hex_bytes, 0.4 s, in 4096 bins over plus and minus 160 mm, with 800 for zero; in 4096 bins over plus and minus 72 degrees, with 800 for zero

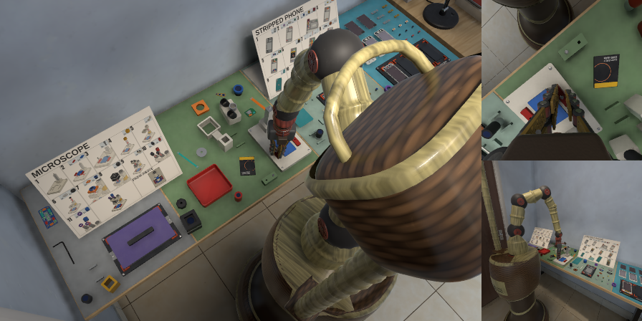R 170 1243 684, 0 100 0, -100 0 -2, 15. Base. Camera 2092, 3 89 46, 100 -3 0

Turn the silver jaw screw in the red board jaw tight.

7FA7FC7FC8008027F8FFF800800800
